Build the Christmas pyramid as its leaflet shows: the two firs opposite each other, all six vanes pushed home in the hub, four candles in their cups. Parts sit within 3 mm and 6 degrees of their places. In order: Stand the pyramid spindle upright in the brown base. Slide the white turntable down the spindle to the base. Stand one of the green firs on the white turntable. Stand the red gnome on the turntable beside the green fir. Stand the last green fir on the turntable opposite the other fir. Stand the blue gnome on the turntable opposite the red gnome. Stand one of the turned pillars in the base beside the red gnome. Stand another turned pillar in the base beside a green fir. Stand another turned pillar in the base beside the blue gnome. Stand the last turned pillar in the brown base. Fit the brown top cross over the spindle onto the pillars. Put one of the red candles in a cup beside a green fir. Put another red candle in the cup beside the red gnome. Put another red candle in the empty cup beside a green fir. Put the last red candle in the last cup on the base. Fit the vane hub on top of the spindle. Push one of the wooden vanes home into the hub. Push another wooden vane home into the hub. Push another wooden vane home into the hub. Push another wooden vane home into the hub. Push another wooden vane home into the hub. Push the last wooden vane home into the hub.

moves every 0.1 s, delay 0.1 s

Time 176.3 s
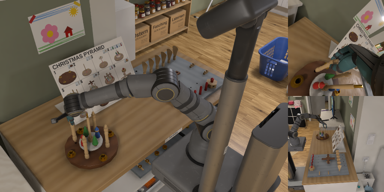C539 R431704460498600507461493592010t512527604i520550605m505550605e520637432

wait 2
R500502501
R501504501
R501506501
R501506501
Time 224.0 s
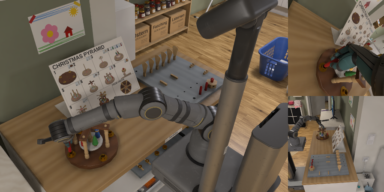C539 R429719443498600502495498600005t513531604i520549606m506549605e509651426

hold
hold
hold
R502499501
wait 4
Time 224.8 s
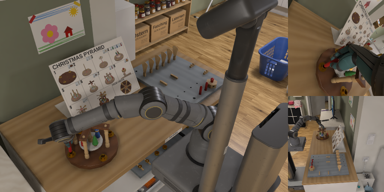C539 R429719443498600502495498600005t513531604i520549606m506549605e510651426

Rt501508498
R500500501501500500500
R500501500502500499500
hold
R501502500502500499500
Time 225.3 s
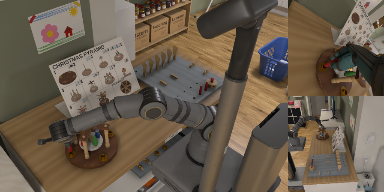C539 R429719443498600503495497600005t513531605i520549605m506549605e509651426

R501503500502500499500
R501504500502500500500
R501505500
R501506501
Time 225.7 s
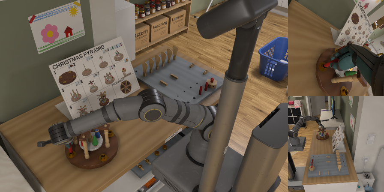C539 R429720442499600505495494600005t513531605i520549605m506549605e509652425

R501507501
R500507501
R500507501
R500507501
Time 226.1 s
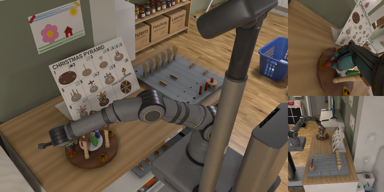C539 R429722442499600506495494600005t513531605i520549605m506549605e509653425

R501508501
R501507501
hold
hold
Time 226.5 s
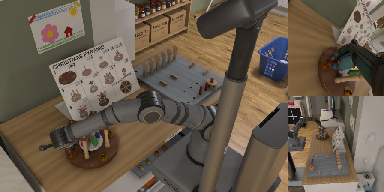C539 R429725442499600506495494600005t513531605i520549605m506549605e508654425

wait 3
Rt500504499i499497499m500499500
Rt500499500i500499500m500499500
Ri500501500m500501500
Rt500498500i500502500m500502500
Rt500498500i500503500m500503500
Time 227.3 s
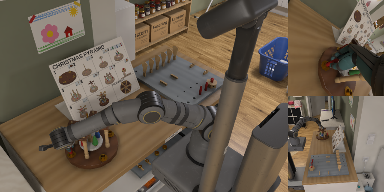C539 R430725442499600506495494600007t513529605i520549606m506549605e508654425

Rt500497500i500503500m500504500
Rt500493500i500508500m500508500
Ri500506500m500506500
hold
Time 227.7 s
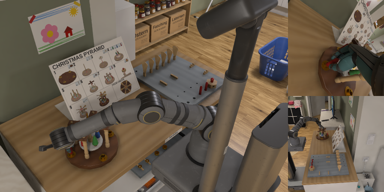C539 R430725442499600506495494600018t513524605i520555606m506555605e508654425

hold
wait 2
R500493501
R500483501
R500468501
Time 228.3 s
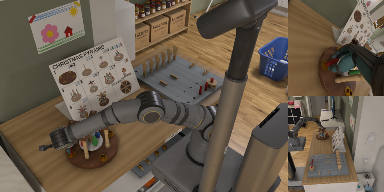C539 R430725442499600506495494600023t513521605i520558606m506557605e508654425

R501452502499498500500
R502440506498496500500
R504432511497493499500
R507432522495489499500
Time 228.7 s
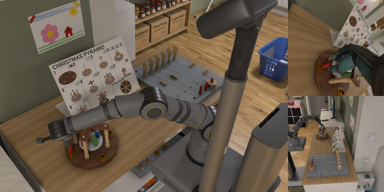C539 R429713443498600505494495600023t513521605i520558606m506557605e511649426

R512438535493485499500
R518453549492482499500
R523471560491481500500
R528489566491481500500
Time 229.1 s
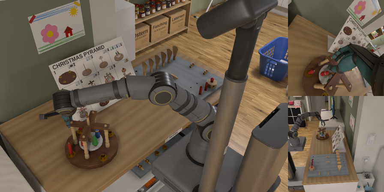C539 R432693451499600499480501598023t513521605i520558606m506557605e519638432

R531503567492482500500
R534512567493483500500
R536518565494485500500
R539520564494487500500
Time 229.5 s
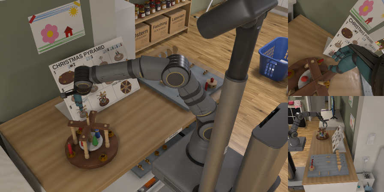C539 R441692471501599490461510592023t513521605i520558606m506557605e530629441

R542521562495489500500
R545520560496491500500
R548518558497492500500
R551516556497494500500
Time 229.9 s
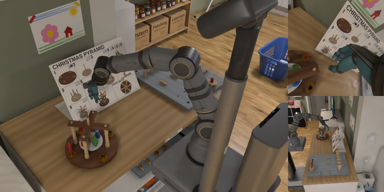C539 R453699490503599484449515585023t513521605i520558606m506557605e537626448

R554514553498495500500
R557512551
R559511548499498500500
R561509546
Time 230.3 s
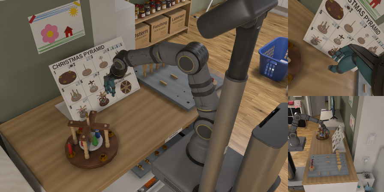C539 R469703506504598482444517581023t513521605i520558606m506557605e544624453

R563508544500499500500
R565507541
R566506539502500500500
R567505536
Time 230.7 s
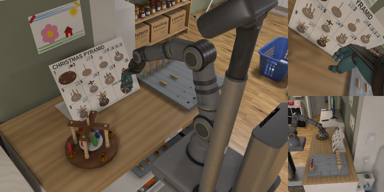C539 R488706520503598481443517581023t513521605i520558606m506557605e550623455

R569504534502501501500
R570504531503501501500
R571504529
R572504527503501500500
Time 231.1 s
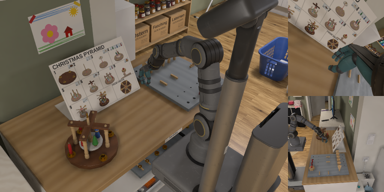C539 R509708531502599483444515581023t513521605i520558606m506557605e556622456

R572503525503501500500
R573503522504501500500
R574504520504500500500
R574505518505500500500
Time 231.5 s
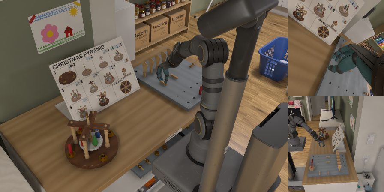C539 R531709539502599486445512582023t513521605i520558606m506557605e561622458

R574506517505500500500
R574508515505500500500
R575510513505500500500
R571514511505500501500
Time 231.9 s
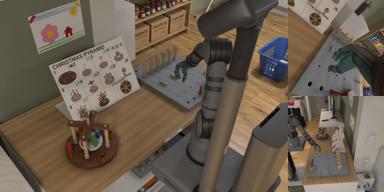C539 R554711544501600491444508583023t513521605i520558606m506557605e566623461

R564517509506500501500
R551520507
R535521504505500500500
R520518502
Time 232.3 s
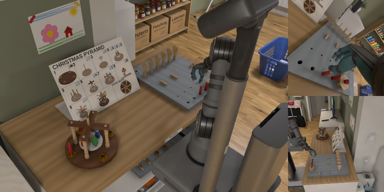C539 R575715547500600497444503583023t513521605i520558606m506557605e572625466

R509512501
hold
hold
hold
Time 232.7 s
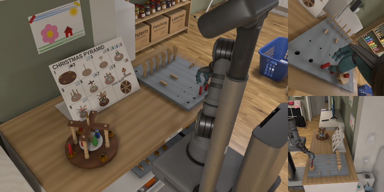C539 R580720548500600500444500583023t513521605i520558606m506557605e575627468

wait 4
R499500500
hold
hold
R499511500
R499521500
R499528500
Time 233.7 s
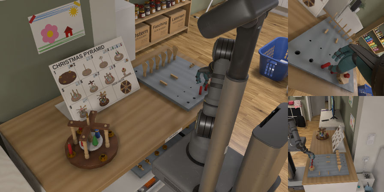C539 R580720548500600500444500583023t513521605i520558606m506557605e575627469

R500527501
R499520501
hold
hold
